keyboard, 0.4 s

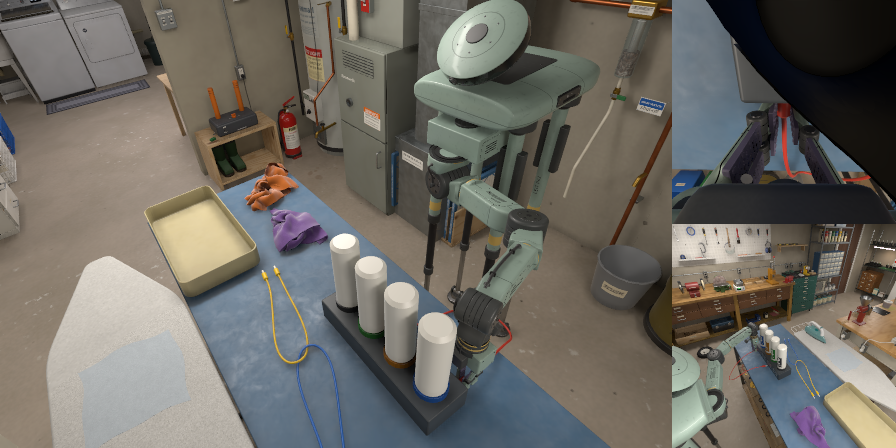R 217 880 482, 1 100 1, -57 0 82, 13. Base. Camera 922, -6 64 77, 100 9 0

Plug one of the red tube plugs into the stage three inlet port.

> d1 x12
